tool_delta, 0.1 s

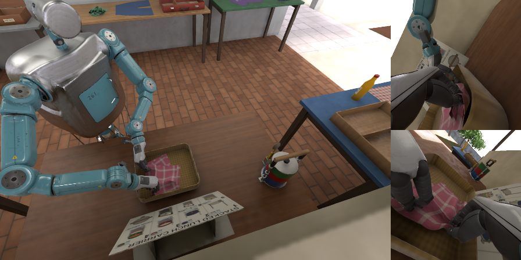R -196 836 299, 0 100 0, 99 0 14, 0, tips 16 34 124, 22 48 125, 2 46 125. L -240 829 397, 32 89 -31, -16 38 91, 0, tips 14 -37 126, 21 -50 126, 6 -53 127. Base. Camera 1664, 1 79 62, 100 -1 0

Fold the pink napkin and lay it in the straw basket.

R500500502500500500500t503527489i496482491m502493495 L500500500500500500500t504473489i499515493m499509494
